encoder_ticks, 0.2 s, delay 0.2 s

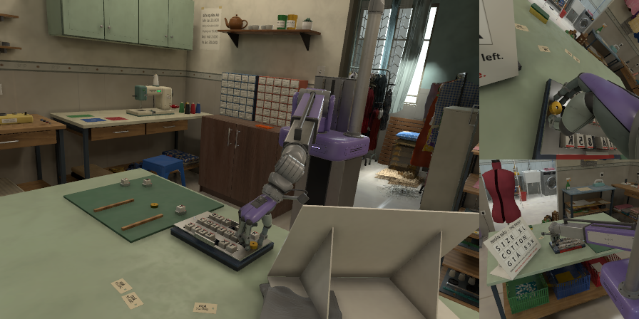R joints -30 78 187 -30 -53 55, 728 314 47, -1 -1 -100, 98 -21 -1, 31, tips 14 24 122, 23 71 123, 6 69 123, -8 30 73, -18 30 64. Torso joints 668. Base. Camera 1357 857 518, -68 -68 -27, -72 69 8
1711,2936,187,1705,1440,2672,31,14,24,122,23,71,123,6,69,123,-8,30,73,-18,30,64,668,0,0,2048

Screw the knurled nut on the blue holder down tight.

1799,2933,175,2168,1569,1848,30,14,25,122,23,70,123,6,70,123,-8,31,77,-18,32,68,668,0,0,2048
